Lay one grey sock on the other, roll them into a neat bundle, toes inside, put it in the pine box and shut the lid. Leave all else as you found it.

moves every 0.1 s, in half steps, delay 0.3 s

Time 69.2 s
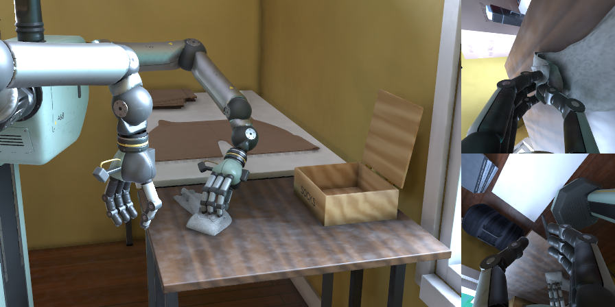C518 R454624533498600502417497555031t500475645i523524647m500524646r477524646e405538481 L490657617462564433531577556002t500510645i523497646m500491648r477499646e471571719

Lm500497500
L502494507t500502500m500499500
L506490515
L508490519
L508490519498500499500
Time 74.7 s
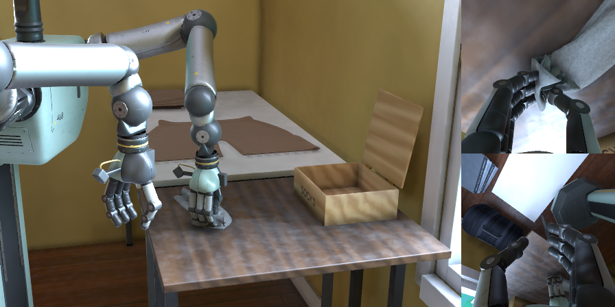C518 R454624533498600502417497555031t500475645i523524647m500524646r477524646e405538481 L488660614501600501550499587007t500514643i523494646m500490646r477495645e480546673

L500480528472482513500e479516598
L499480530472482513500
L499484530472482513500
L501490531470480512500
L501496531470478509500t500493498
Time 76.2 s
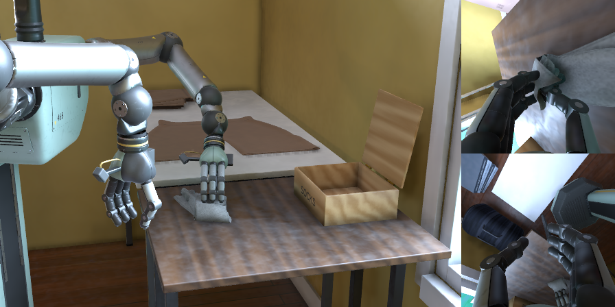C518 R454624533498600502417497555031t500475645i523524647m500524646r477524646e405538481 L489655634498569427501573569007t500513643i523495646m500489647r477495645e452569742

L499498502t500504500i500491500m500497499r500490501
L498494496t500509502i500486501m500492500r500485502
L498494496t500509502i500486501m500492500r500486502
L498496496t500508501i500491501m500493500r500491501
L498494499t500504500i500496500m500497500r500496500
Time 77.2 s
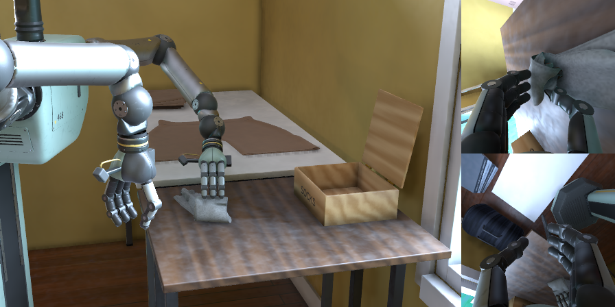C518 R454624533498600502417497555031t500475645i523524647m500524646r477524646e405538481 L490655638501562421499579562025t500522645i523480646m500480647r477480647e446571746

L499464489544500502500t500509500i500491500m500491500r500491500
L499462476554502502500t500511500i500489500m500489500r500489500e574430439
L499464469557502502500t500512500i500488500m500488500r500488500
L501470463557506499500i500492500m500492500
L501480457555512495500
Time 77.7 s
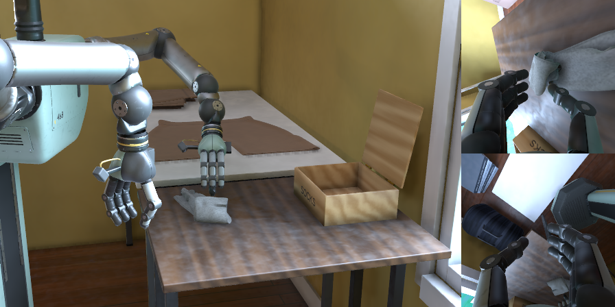C518 R454624534498600502417497555031t500475645i523524647m500524646r477524646e405538481 L489648639501576435498565576035t500527645i523474647m500474647r477474647e446566746

L502486453555516495500
L501490450554516497500e570430321
L501492447554516497500
L500494452549514496500
L498496470531510496500
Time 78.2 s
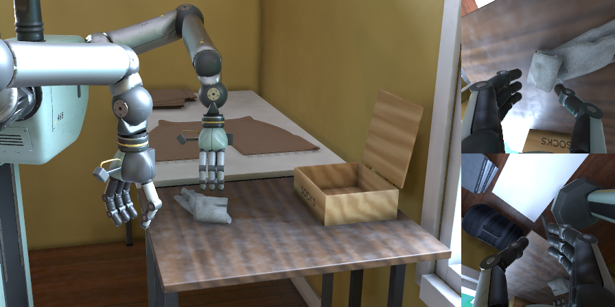C518 R454624533498600502417497555031t500475645i523524647m500524646r477524646e405538481 L490643630499598481508519598055t500537645i523465647m500465647r477464647e469545715

hold
L499498504
hold
L497504500500498500500
L497530500503496500500
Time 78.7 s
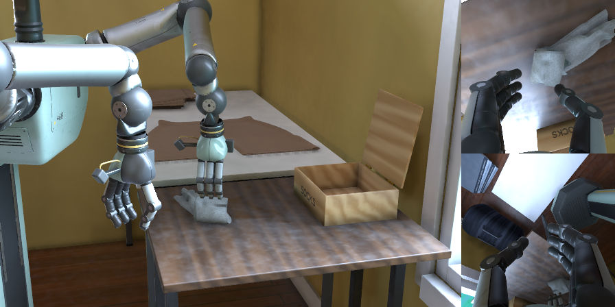C518 R454624533498600502417497555031t500475645i523524647m500524646r477524646e405538481 L490642622502599510517490598055t500537645i523465647m500465647r477464647e476536681

L500554503507494498500
L501558506
L501550506e509528482
L499542504500500500500
L499536504
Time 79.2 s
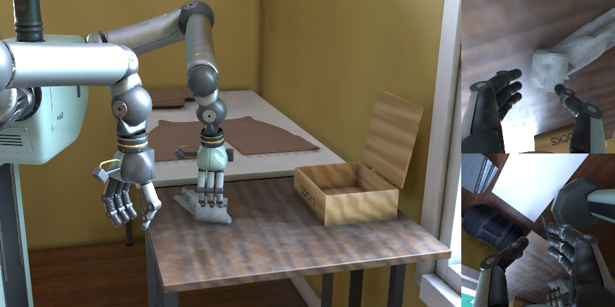C518 R454624533498600502417497555031t500475645i523524647m500524646r477524646e405538481 L491649623502599513514487598055t500537645i523465647m500465647r477464647e478540678

L499534502
L499530502t500498500i500502500m500502500r500502500
L499520504t500495500i500505500m500505500r500505500
L499506507t500491500i500509500m500509500r500509500
L498502509t500488500i500511500m500511500r500511500
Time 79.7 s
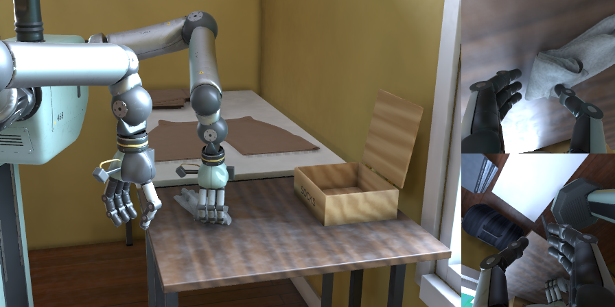C518 R454624533498600502417497555031t500475645i523524647m500524646r477524646e405538481 L491660623502599514513486598055t500537645i523465647m500465647r477464647e480547675

L498502509t500488500i500512500m500512500r500512500
L499502507t500488500i500512500m500512500r500512500
L499502507t500501500i500512500m500512500r500512500
L498504506t500499500i500508500m500508500
L498504506t500494498i500502499m500502499r500502499
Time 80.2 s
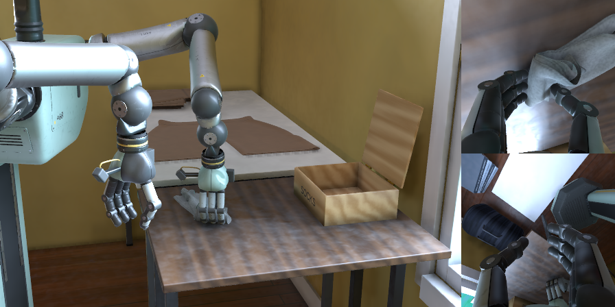C518 R454624533498600502417497555031t500475645i523524647m500524646r477524646e405538481 L491662625502599514513486598034t500529645i523477647m500477647r477476647e481548675

L498504509t500488497i500501498m500502498r500501498
L498504512t500486497i500502498m500503498r500502498
L498504509i500503499
L498504509
L498502509t500494499i500503500m500504499r500502500
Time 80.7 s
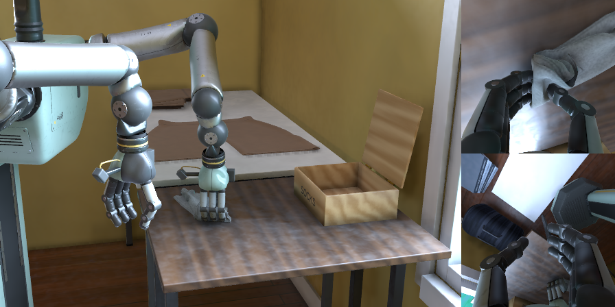C518 R454624533498600502417497555031t500475645i523524647m500524646r477524646e405538481 L491662626502599514513486598022t500524644i523485646m500485646r477485646e481548676

L498502509t500495499r500502500
L498504509t500495499i500503499m500504499r500503500
L498504509i500504499m500504499
L498504509t500496499m500505499r500503500
L497504510t500496499
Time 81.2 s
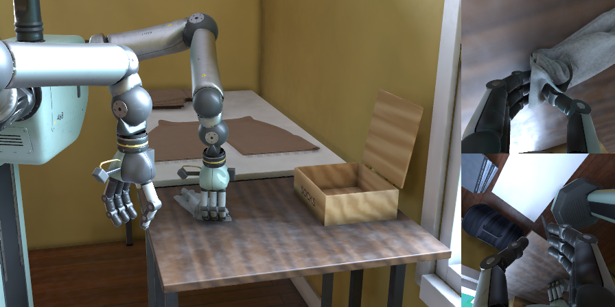C518 R454624533498600502417497555031t500475645i523524647m500524646r477524646e405538481 L492662627502599514513486598010t500514642i523487646m500486646r477487645e481549678

L498504509
Lt500496499i500504499
Lr500502499
L498502506497500500500m500506498
L498492512486500502500
L501482518475500503500
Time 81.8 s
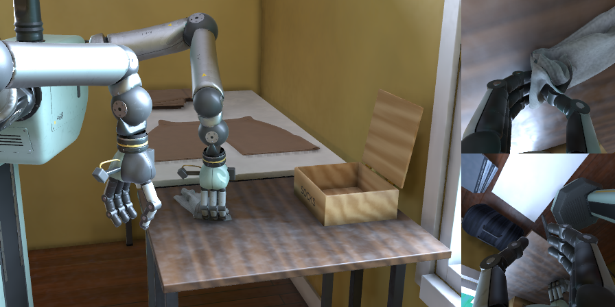C518 R454624533498600502417497555031t500475645i523524647m500524646r477524646e405538481 L492662628502599513514486598009t500513642i523488645m500486646r477489645e481549679

L500474523468500505500m500506499e479494603
L495472522466498504500
L490472523468490502500t500495499r500502500
L489474524469482501500m500506498
L486476527467478500500
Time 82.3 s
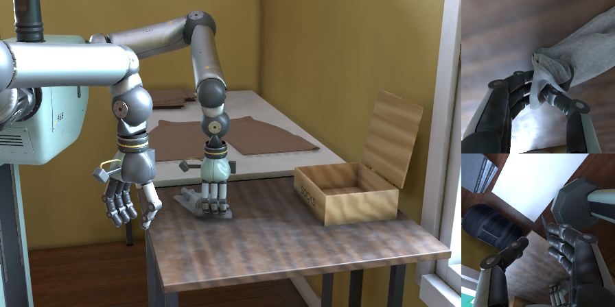C518 R454624533498600502417497555031t500475645i523524647m500524646r477524646e405538481 L492659631500600498513502599008t500513642i523489645m500487646r477490645e478548694

L484478530467476500500t500495498i500503499r500502499
L482482532469476501500m500507497
L481486531470478499500t500495498r500502499
L482492532470476496500m500507498
L482498532472472493500
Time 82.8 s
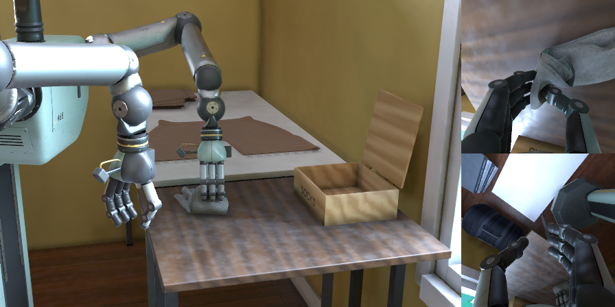C518 R454624533498600502417497555031t500475645i523524647m500524646r477524646e405538481 L489653636501596471500529596008t500512643i523490645m500487647r477490645e465552724

L484506533473470492500
L484508533473470492500
L484510533473472492500r500502500
L485512529473474492500i500503500
L486512524476480491500
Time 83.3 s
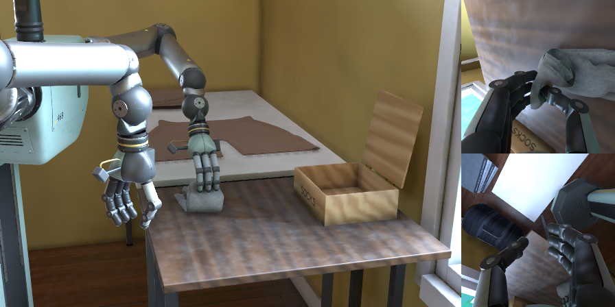C518 R454624533498600502417497555031t500475645i523524647m500524646r477524646e405538481 L485651645516583447478556580007t500512643i523491645m500487647r477491645e444564747

L485512522482486491500t500494498
L488512518485490490500m500507497r500502499
L490512515485492490500
Lt500498500i500499500m500504498r500499500
L497500500t500505501i500493500m500498499r500493501
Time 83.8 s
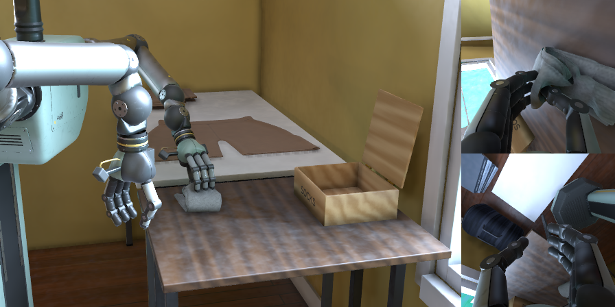C518 R454624533498600502417497555031t500475645i523524647m500524646r477524646e405538481 L482654652534568435468574560007t500512643i523491646m500487647r477492645e421573758

L500494497t500509502i500489501m500494500r500489502
L500494497t500510502i500490501m500493500r500489501
L500494497t500509502m500494500r500493501
L498494499t500505501i500497500m500497500r500497500
L493490509t500501500m500499500
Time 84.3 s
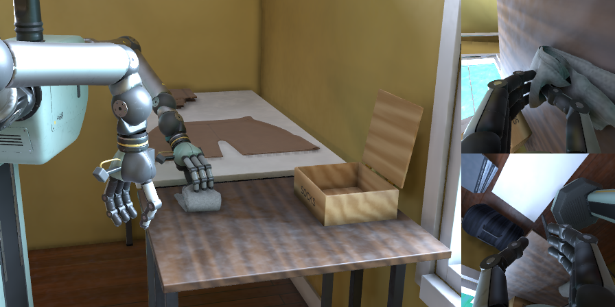C518 R454624533498600502417497555031t500475645i523524647m500524646r477524646e405538481 L481655653539562432469579553013t500515644i523486646m500485647r477486646e416574759

L487484520
L485480519m500501500
L489476514502500501500t500501500i500498500m500499500r500498500e475494506
L494468501518500512500t500505500i500495500m500495500r500495500
L502466488537500524500t500509500i500492500m500491500r500491500
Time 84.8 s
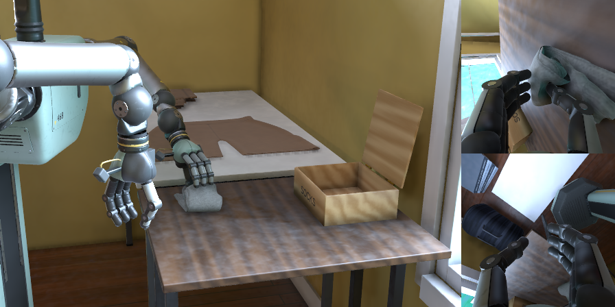C518 R454624533498600502417497555031t500475645i523524647m500524646r477524646e405538481 L480653655539562432469579553025t500522645i523480647m500479647r477480647e411575760

L512462479546502529500t500511500i500489500m500489500r500489500
L517464472550502530500t500512500i500488500m500488500r500488500
L519470466550502527500t500512500i500489500m500489500r500489500e689444400
L518478458550502524500i500492500
L518484451549504526500
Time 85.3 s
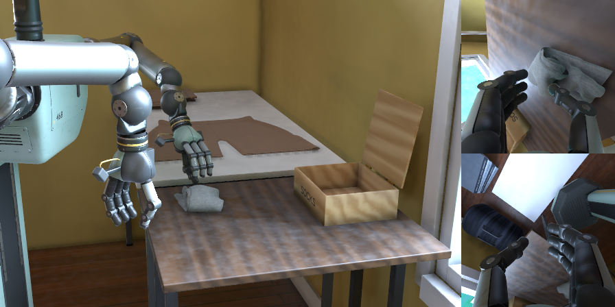C518 R454624533498600502417497555031t500475645i523524647m500524646r477524646e405538481 L479646655529579447460561569038t500528645i523473647m500472647r477473647e423571757

L521488448549506526500e636424332
L521492448549506526500t500501500e606418318
L520492452545504523500e573422321
L511494470527502514500e535454382
L503496490510500503500
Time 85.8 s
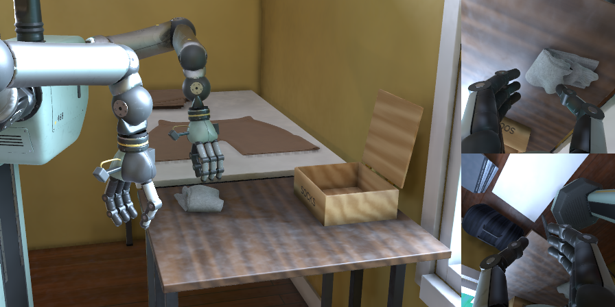C518 R454624533498600502417497555031t500475645i523524647m500524646r477524646e405538481 L484641645506599487453514587060t500540645i523462647m500462647r477462647e466554724

hold
hold
L491520508502516501500t500498500i500502500m500502500r500502500e500490490
L484540510504532501500i500501500m500501500r500501500e504492482
L483546512504538501500t500495500i500503500m500503500r500503500e507506485
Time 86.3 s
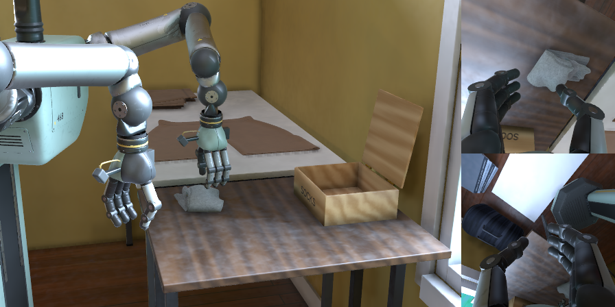C518 R454624533498600502417497555031t500475645i523524647m500524646r477524646e405538481 L487640638495599509455489588060t500540645i523462647m500462647r477462647e475543700

L483544512502536501500t500498500e507514491
L489540511502522501500t500496500e509520492
L492538507t500499500
L498536503
L498534503t500501500
